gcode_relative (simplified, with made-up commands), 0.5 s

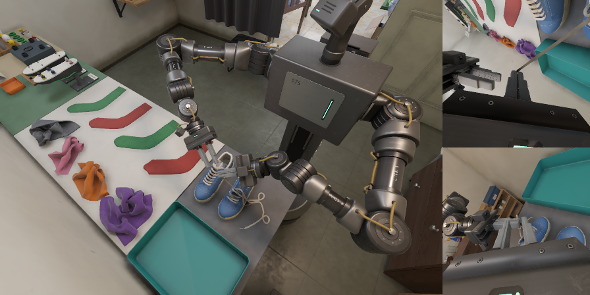R 524 -141 281, 34 82 -46, 66 -56 -50, 24. L 523 -97 243, 54 -74 -40, 55 67 -50, 1. Base. Camera 767 148 920, -41 -39 -83, -65 76 -4

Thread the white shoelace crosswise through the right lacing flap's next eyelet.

T1 G91 G1 X-8.5 Y-16.7 Z8.1 A2.1 B-1.7 C-1.6 S24.2
T2 G91 G1 X0.1 Y0.3 Z0.0 A0.0 B0.0 C0.0 S0.0
